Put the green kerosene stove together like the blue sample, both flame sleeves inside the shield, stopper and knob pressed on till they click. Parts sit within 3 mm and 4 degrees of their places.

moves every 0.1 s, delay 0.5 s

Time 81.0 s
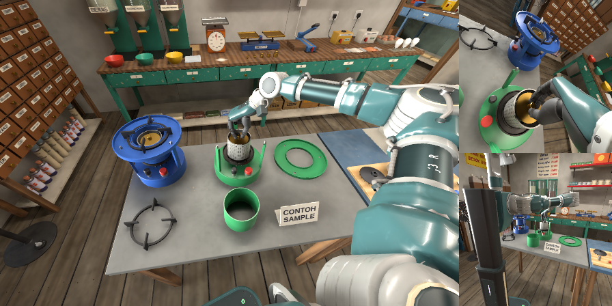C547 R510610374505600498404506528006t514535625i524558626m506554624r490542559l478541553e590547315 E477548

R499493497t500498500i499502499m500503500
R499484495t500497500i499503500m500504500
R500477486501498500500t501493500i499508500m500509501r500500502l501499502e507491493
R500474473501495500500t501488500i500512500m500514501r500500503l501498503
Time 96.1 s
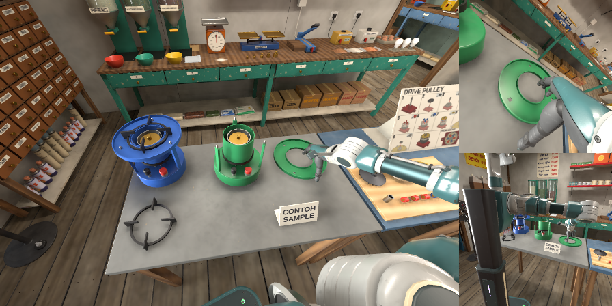C547 R585642363500600501496499600096t516480620i523613621m505615621r488580615l473593605e620559270 E477548

Rl500500498
hold
Rr500500499
hold
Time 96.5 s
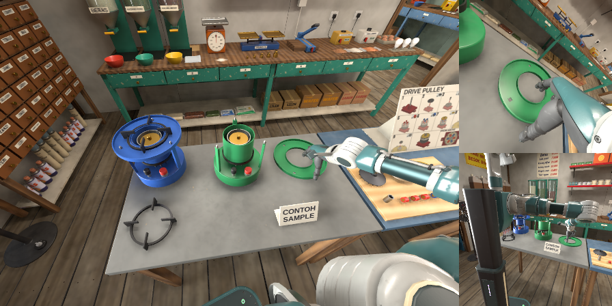C547 R585642363500600501496499600096t515488623i523607624m506607625r490540570l478539562e620559270 E477548

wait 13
R500508500t500509502i500492502m500496500e498496509
R501517501500501500500t500510502i500491502m500490500e496494516
R501526501t500509501i500492501m500489500e494494522
R500527501t500505500i500496500m500495500e494495523
R499523500i500497500m500496500
R499516499t500505501m500497500
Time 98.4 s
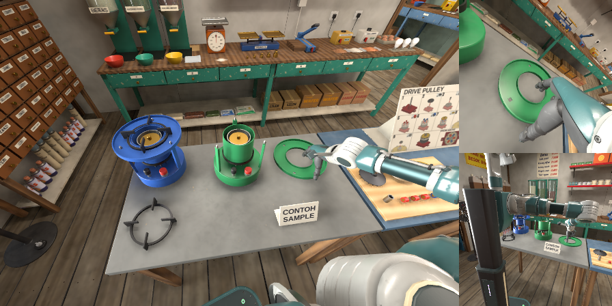C547 R585642363500600501496499600096t515488623i523606624m506606625r490540566l478539559e620559270 E477548

R499507498t500515501i500493501m500492500r500500497l501501498
Rt499500500i500499500m500499500r500501500l501500500
Rm500501500
R500500499t500491499r500500501
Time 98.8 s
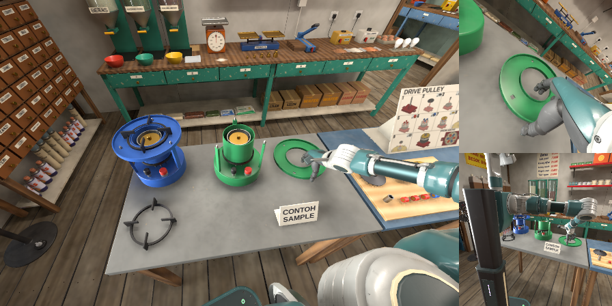C547 R586651364500600501496499600083t516498624i523597626m506596625r490540566l478539559e617557277 E477548

Rt500496500l500500501
Rt500499500
Rm500501500
hold
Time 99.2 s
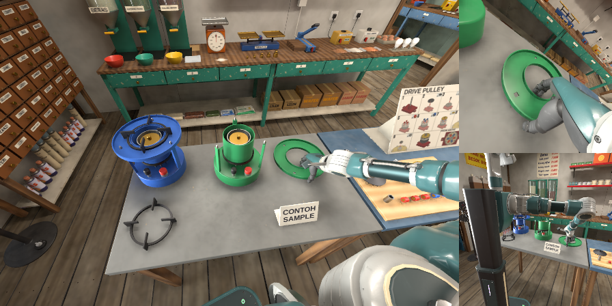C547 R586656363500600501496499600069t515507625i523592626m506591625r490540565l479539558e616557280 E477548

Rt500501500i500499500m500497500
Rt500504500i500497500m500495500
hold
Ri500497500m500495500
Rt500503500i500497500m500495500
Rt500503500i500497500m500495500
Rt500503500i500497500m500495500
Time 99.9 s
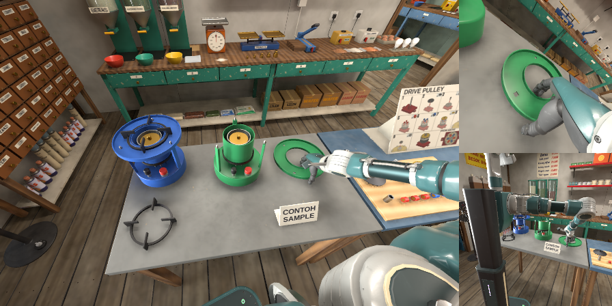C547 R586656364500600501496499600079t515500625i523594626m506594625r490540566l479539560e616557280 E477548

Rt500503500i500497500m500495500
Rt500503500i501497500m500499500
Rt500503500i501497500m500501500
Rt500504500i500496500m500501500
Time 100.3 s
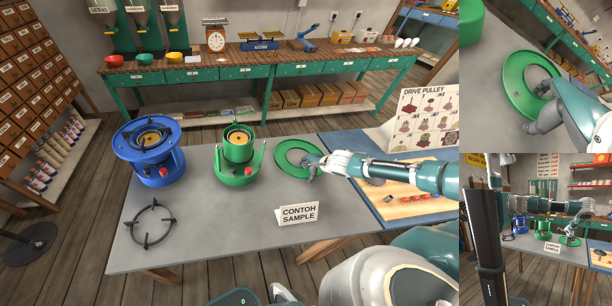C547 R586656364500600501496499600069t515504625i523590626m506587625r490540566l479539560e616557280 E477548

Ri500496500
Rt500504500i500496500
Rt500504500i500501500
hold
Rt500504500
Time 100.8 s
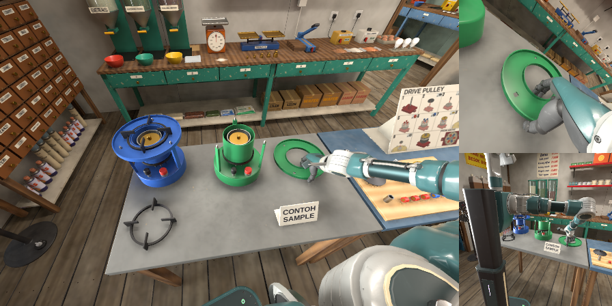C547 R586656364500600501496499600062t515508625i524585626m506585625r490540566l479539560e616557280 E477548

hold
Rt500499500
Rt501517498i499492500m500491499r500500499l500500499
Rt503536491i499482498m499482496r500500497l500500497
R499499499t505550482i498474495m499475493l501500497
R499494500r500500497
R499488500t505550480i498473494m499473492r500500497l501501497
R499482499
R499479498t504549481r500500497
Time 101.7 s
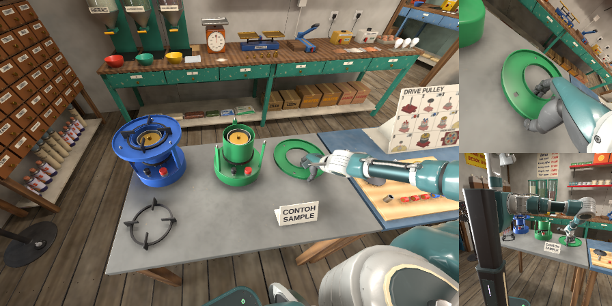C547 R586656364500600501496499600059t515512625i524585626m506586625r490540566l479539560e616557280 E477548

R499481499r500501497l500500498
R499486499
Rr500501497l500500498
hold
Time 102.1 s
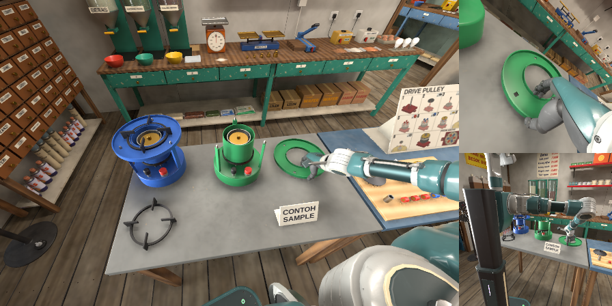C547 R586654363500600500496500600053t515515624i523583626m506583625r490540562l479539556e617556279 E477548

hold
Rr500501499l500501499
hold
R499498499502500500500
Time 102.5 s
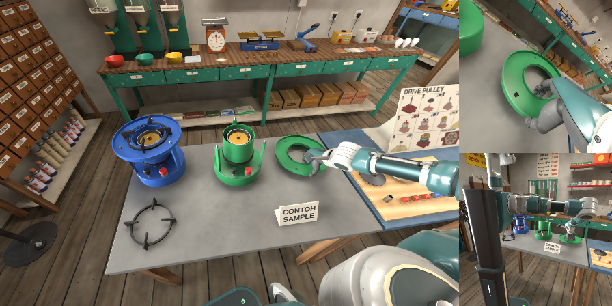C547 R586648363500600500496500600053t515515625i523583626m506583625r490541559l479540553e618556275 E477548

Rr499501499l500501499
hold
R499496499
R496488498501501500500
R492478498
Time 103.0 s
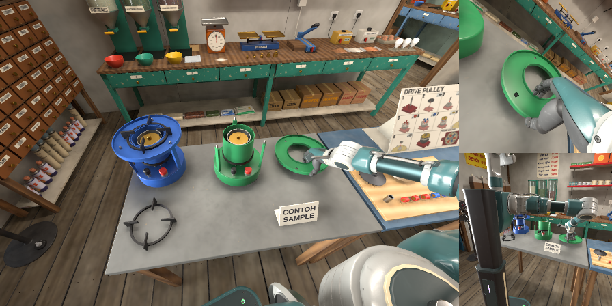C547 R586647363500600500496500600053t515515625i523583626m506583625r490542557l478541551e618556275 E477548

R486467497501502500500
R482458497501503501500
R479451496501503500500
R478447496501503500500
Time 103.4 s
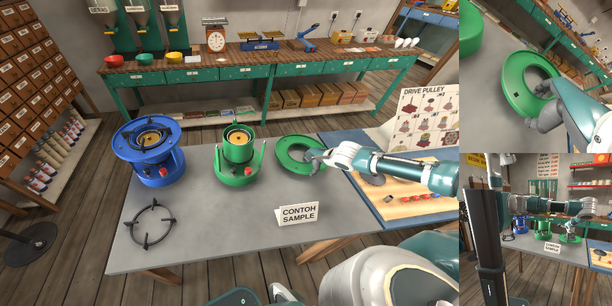C547 R585647363500600501496499600053t515515625i523583626m506583625r490542556l478542551e618556275 E477548

R478446496501503500500
R478446496501503500500
R477447496501503500500
R474448496501504500500
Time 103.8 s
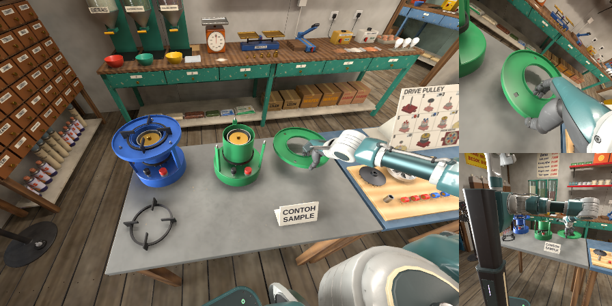C547 R580633363500600501500499600052t514515625i523583626m506583625r490542556l478542551e619555271 E477548

R466457495501505500500
R456468493500506500500
R448482492500507500500
R445492492501509500500
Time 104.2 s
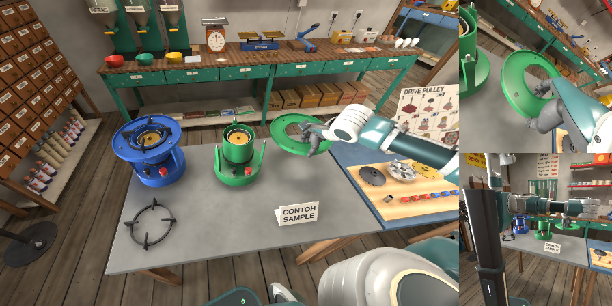C547 R571611361500600501505499600052t514515625i523582626m506583625r490542556l478542551e620555269 E477548

R444499492501509500500
R443499491501509500500
R443499490501508500500
R443498491502508500500
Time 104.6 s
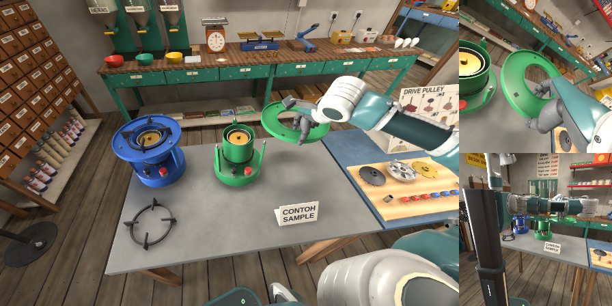C547 R556596359500600501512499599052t514515625i523582626m506583625r490542556l478542551e617554278 E477548

R444499491501509500500e452485546
R445499491501509500500e449483542
R452501492502507499500e452490534
R460507493501506499500e460500526
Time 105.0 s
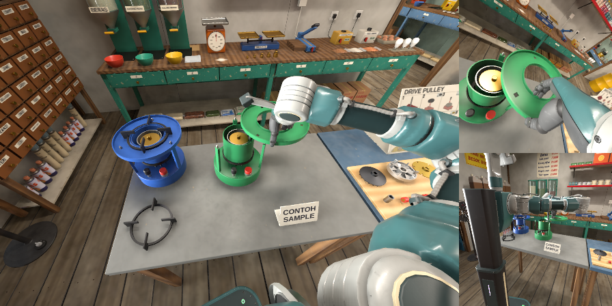C547 R533595356499600501525499597052t514515625i523582626m506583625r490542556l478542551e607553298 E477548

R473509495501504500500
R484508496501503500500
R493504497
Rt506549480r500501500
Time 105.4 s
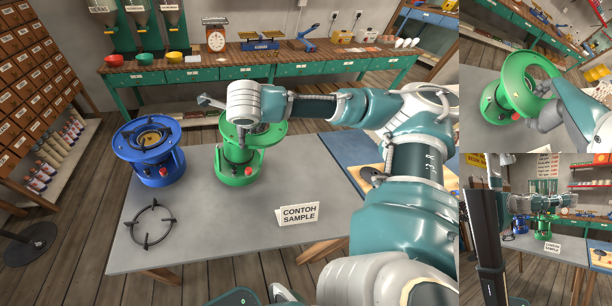C547 R511595353499600502536499593052t514515624i523582626m506583625r490542556l478542551e587548317 E477548

hold
hold
hold
R500502499500500500500
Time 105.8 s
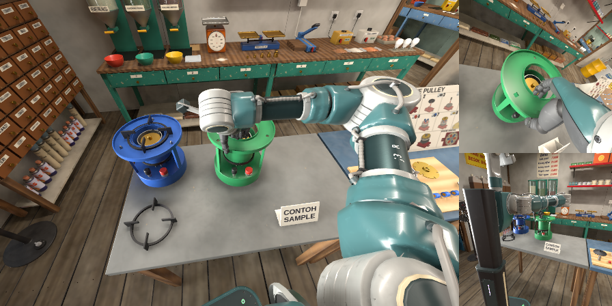C547 R501599351499600502542499591052t514515624i523582626m506583625r490542556l478542551e574549325 E477548

R500506500499500501500
R500510500498500501500
R500510499
R499509498
R499505498
R499502499
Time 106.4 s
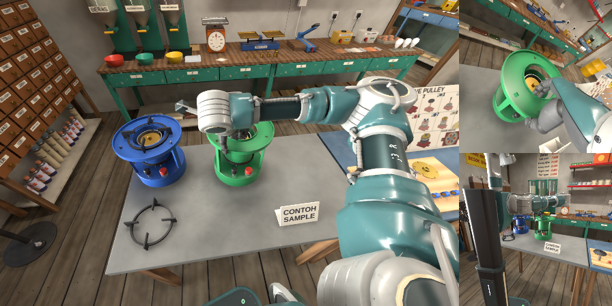C547 R501600351499600502542499591052t514515624i523582626m506583625r490543556l478542551e573549326 E477548

hold
hold
hold
hold
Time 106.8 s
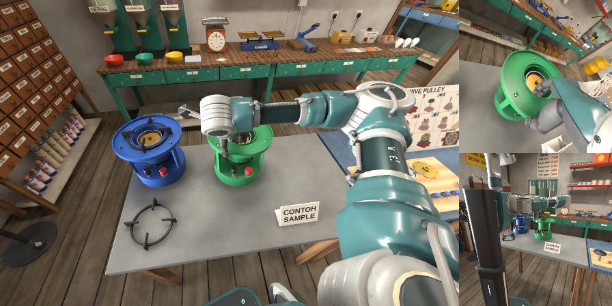C547 R501605351498600499542502591052t514515624i523582626m506583625r490543556l478542551e574551325 E477548

R499501498499499501500t503527494i499486498m500486497
R499500498t500501500i500500501m500500501
R499499498500500500500t500499500i500501500m500501500
R499498498t500499500i500502500m500502500
R498491497t500499500i500502500m500502500
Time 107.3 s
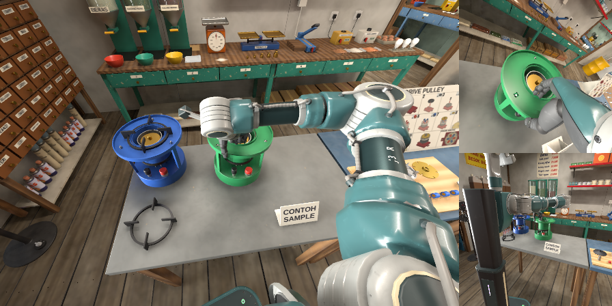C547 R501605352498600499542501591052t514515624i523582625m506583625r490543556l478542551e573552326 E477548

R495482495500499500500t500499500i500503500m500503500
R484479487500496499500t500490499i500508499m500508500r500498503l500498504
R473482479500493499500t500492500i500506500m500506500r500497504l500499503e478483508
R463492472500491499500t501495500i500503500m500503500r500498507l501498506e467471509
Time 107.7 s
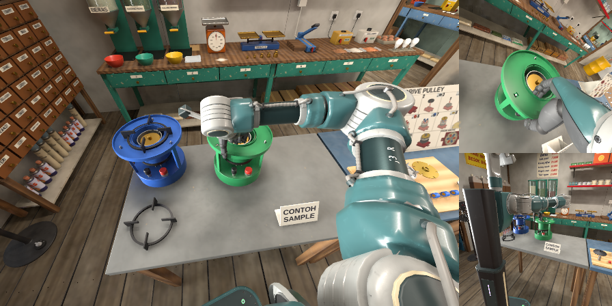C547 R501605351498600499541502591057t514512624i523584626m506585625r490543556l478542551e574552326 E477548

R460501469500489498500i500498500m500498500r500500504e462473509
R460512469500489498500t500502500i500496500m500496500r500500503l500500503e461490510
R462520471500489498500r500500502l500500502e460505510
R464527472500490498500t500501500r500500502e460512509
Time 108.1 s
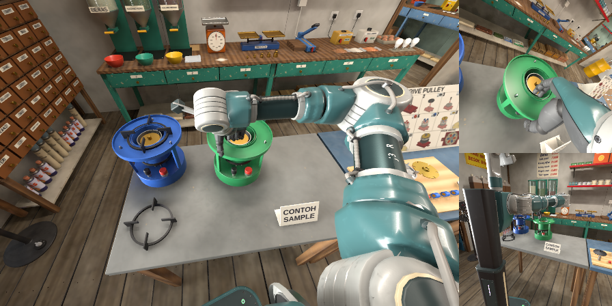C547 R496598348499600499538502592067t514508624i523589625m506590625r490542557l478541552e571549327 E477548

R465530473500491499500r500500502e458516506
R466532474500491499500r500500502l501500501e460517504
R467532474500491499500e459518501
R467532474500491499500l501500501e460520499
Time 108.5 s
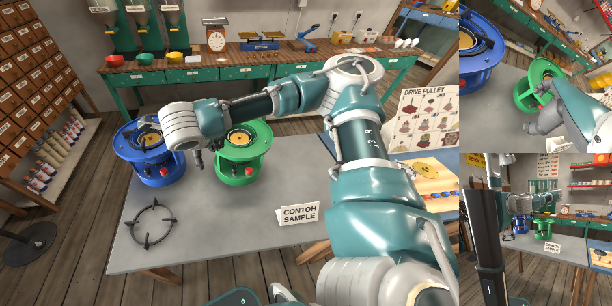C547 R481600336501600499524501597068t515505624i523589626m506589625r490541563l478540557e556541331 E477548

R466533474500491499500e459521497
R466533474500490499500
R468532475501491499500
R474531479501493499500
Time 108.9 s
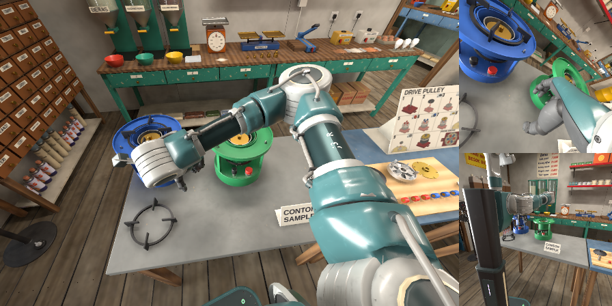C547 R469611327503600499513501599067t515506624i523588626m506588625r490541565l478539558e538547333 E477548

R479527483500494500500
R486521489500496500500e484512494
R492515493e491506497
R496507496
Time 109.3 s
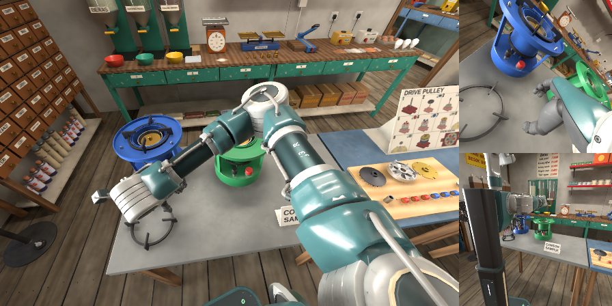C547 R455625317506600499499501600067t515506624i523588626m506588625r490541566l479539559e521555332 E477548

R499502498500499501500
hold
R500500499500500500500
hold
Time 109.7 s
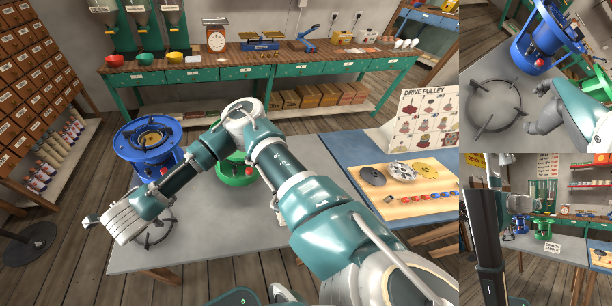C547 R446637310507600501491500600067t515506624i523588626m506588625r490541566l479539559e511562328 E477548

hold
R500499499t501508500i498493500m498492500r500497501
Rt502519500i498488500m498491501r500501506
Rm498491501r500501507
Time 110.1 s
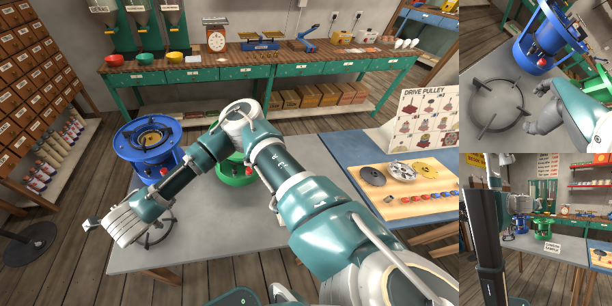C547 R446638309506600501490500599067t515506624i523588626m506588625r490541566l479539559e510563328 E477548

Ri499490500m499491500r500502507
Rt501504500i500491500m500490500r500501506
Rm500491499r500500505
Rr500499504
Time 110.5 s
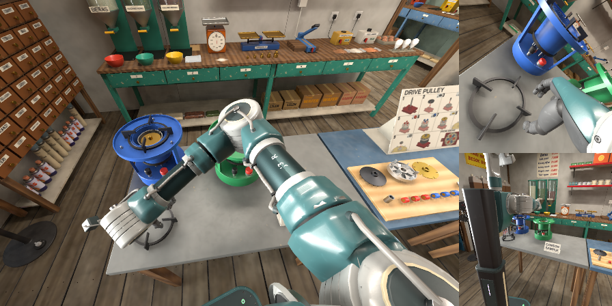C547 R446638309507600501490500599060t515509624i522584626m505584625r490539567l479539559e509563328 E477548

Rr500499504
Rr500499504
Rr500499504
Rr500499504
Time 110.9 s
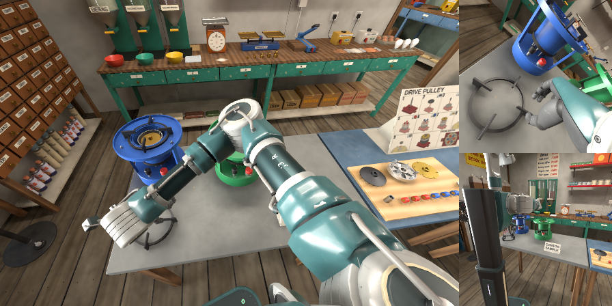C547 R446638309507600501490500599034t517524624i521573626m504574626r490541574l479539559e510563328 E477548

Rr500499504
R500501499r500499504
R499509499r500499504
R499518499501499500500r500499504
R499526498r500500504
R499529499r500500504
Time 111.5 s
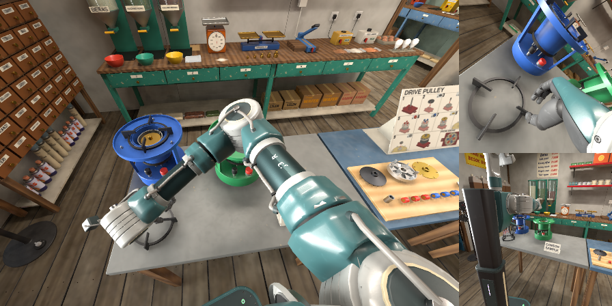C547 R446638309506600501490500599029t518525624i521569626m504569625r490539583l479539559e510563328 E477548

R500524499r500500504e498512497
R500516499r500500504
R499507499r500500504
R500503498r500500504
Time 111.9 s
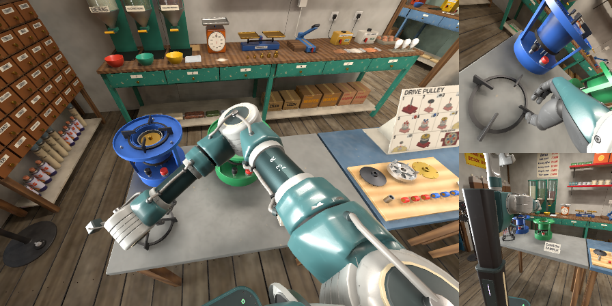C547 R446643309507600501489499599029t518524624i521569626m504569625r490538589l479539559e509565327 E477548

R500500499r500501504
Rr500501504
Rr500501504
Rr500501504
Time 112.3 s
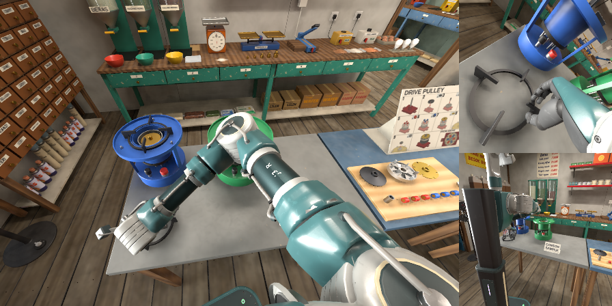C547 R446652309507600501489499599029t518524624i521569626m504569625r490538594l479539559e508571326 E477548

Rr500501504
Rr500501504
Rt501508500i500493500m500493500r499501504
Rt502519498i500487497m501488495r499501504
Rt502519497i500487496m501488494r499502504
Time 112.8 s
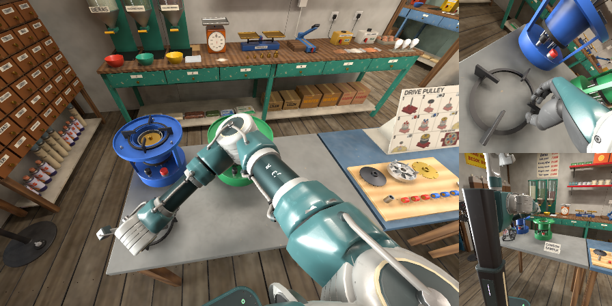C547 R446652309506600501489499599029t518524624i521569626m504569625r490539600l479539559e508571326 E477548

Rt502519496i500487496m501488494r499502504
Rt501516495i499488494m500489493r499502504
Rt501522492i499488494m500489493r500502504
Rt501525489i499488494r500503504
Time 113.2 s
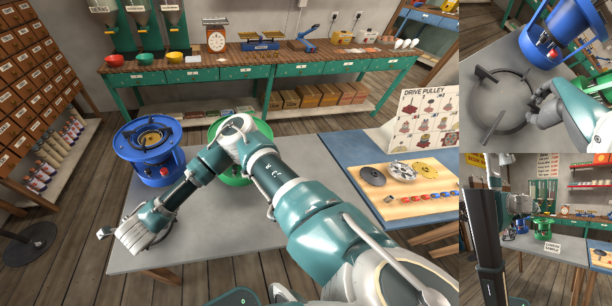C547 R446652309506600501489499599027t518526625i521568626m504567625r490540605l479539559e508571326 E477548

Rt501526488i499488494
Rm501490494r500506505
Rr500507505
Rr500508506
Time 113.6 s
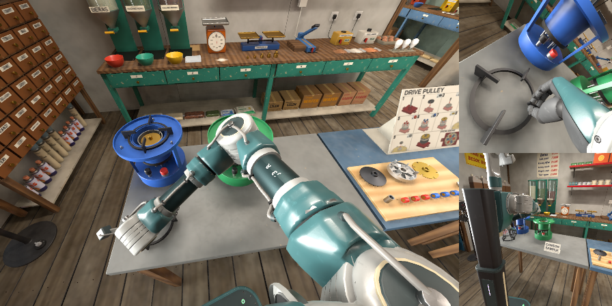C547 R446652309506600502489499599000t519540624i522555623m504556620r489542610l479539559e508571326 E477548

hold
hold
R500494499
R500488499
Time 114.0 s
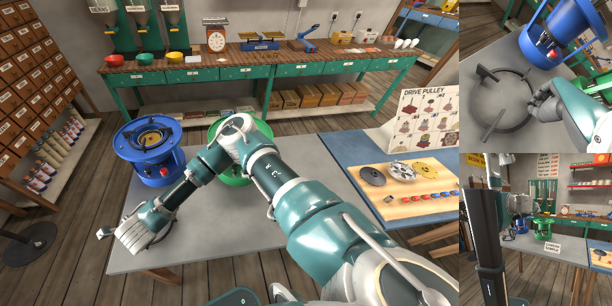C547 R446652309507600501489499599000t519541624i521555622m503555619r489542611l479539559e508571326 E477548

R499481499
R499477498
R499479499
R500486499e501490502
hold
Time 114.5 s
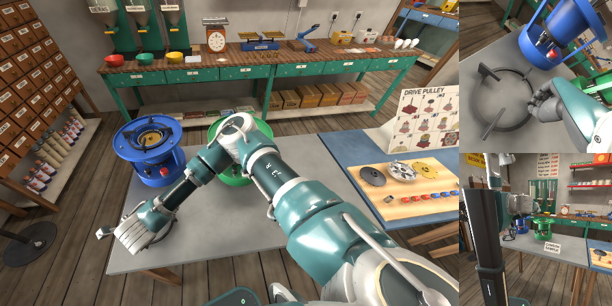C547 R446651309507600501489500599000t519542624i521556622m503555619r490543612l479539559e508571326 E477548

hold
R499499498500500501500
hold
hold
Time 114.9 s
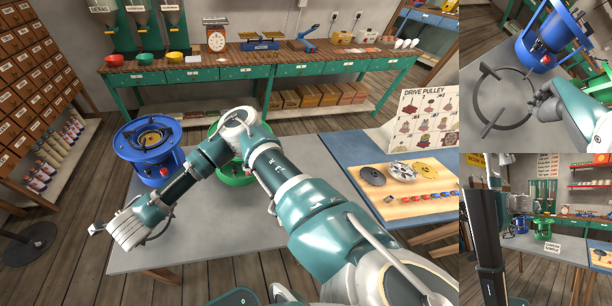C547 R446643309507600501489499599000t519542624i521556622m503555619r490543612l479539559e509567327 E477548

R500499499
hold
hold
R501489500
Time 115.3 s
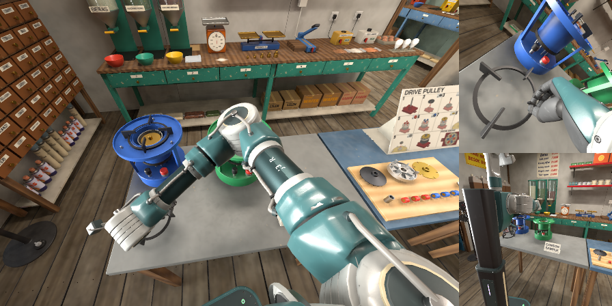C547 R446642309506600501489499599000t519542624i521556622m503555619r490543612l479539559e509565327 E477548

R503477501
R504463503
R506456504e512471506
R506448505500499500500
R507444505
R507443504e517465503
R508444505e516453499
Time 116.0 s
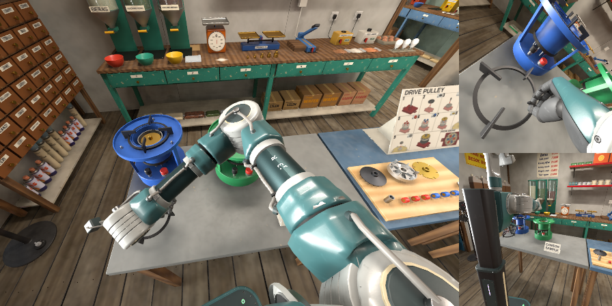C547 R446638310506600501489499599000t519542624i521556622m503555619r490543612l479539559e510563328 E477548

R511445508499500500500e523453498
R516450512e532465499
R527465522498499500500e545481501
R537482530
